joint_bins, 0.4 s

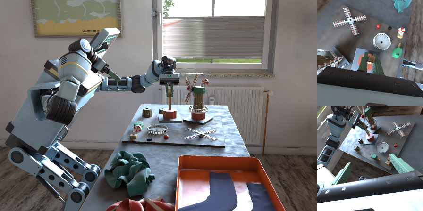R joints 133 63 -32 131 -67 89 47, 375 -203 336, 52 57 -64, 60 -77 -20, 110. L joints 118 19 -48 73 -89 92 -31, 636 53 183, 8 -62 -78, -99 -13 0, 14. Torso joints 252. Base. Camera 730 -1661 573, -9 96 -26, 100 9 -1

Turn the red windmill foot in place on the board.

128 128 128 128 128 128 128 255 126 138 121 160 102 112 195 0 128 128 128 128
